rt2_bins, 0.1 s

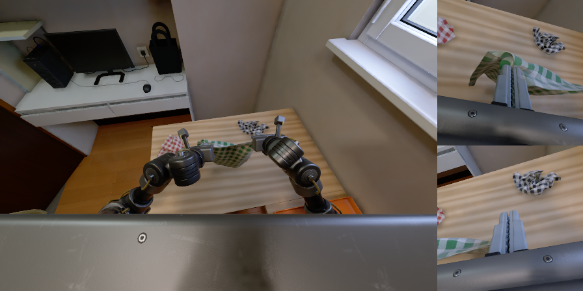R 477 -169 318, 76 9 -64, 12 -99 1, 2. L 427 58 316, 74 -15 -65, -2 -98 20, 2. Base. Head 0 58. Camera 119 -1 815, 53 0 -85, 0 -100 0

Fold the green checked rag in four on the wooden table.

0 124 127 128 128 128 128 246 124 127 128 122 129 125 246 128 128 128 128 128
